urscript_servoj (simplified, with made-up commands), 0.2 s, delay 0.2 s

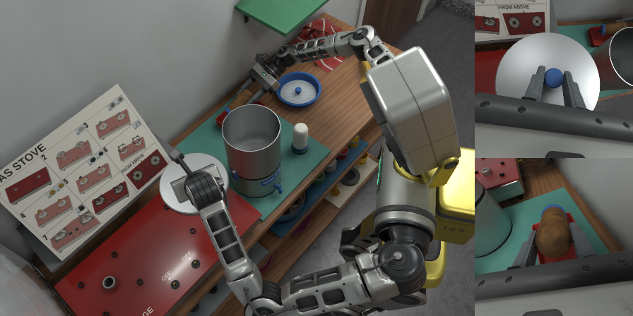R joints 70 64 -100 60 -2 49 -108, 561 -383 116, 59 69 -42, 77 -64 2, 49. L joints 72 27 -37 92 -110 91 0, 558 93 358, 44 -50 -75, -76 -65 0, 29. Torso joints 459. Base. Camera 226 563 1276, 21 -50 -84, -96 -26 -9
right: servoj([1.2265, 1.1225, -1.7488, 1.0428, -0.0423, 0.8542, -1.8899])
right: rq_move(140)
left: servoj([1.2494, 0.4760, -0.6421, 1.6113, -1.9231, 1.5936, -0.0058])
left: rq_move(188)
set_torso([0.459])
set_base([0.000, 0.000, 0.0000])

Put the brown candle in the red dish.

right: servoj([1.2041, 1.0815, -1.7325, 0.9711, -0.0153, 0.8855, -1.8887])
right: rq_move(164)
left: servoj([1.2484, 0.4765, -0.6414, 1.6125, -1.9225, 1.5933, -0.0060])
left: rq_move(212)
set_base([0.000, 0.000, 0.0002])
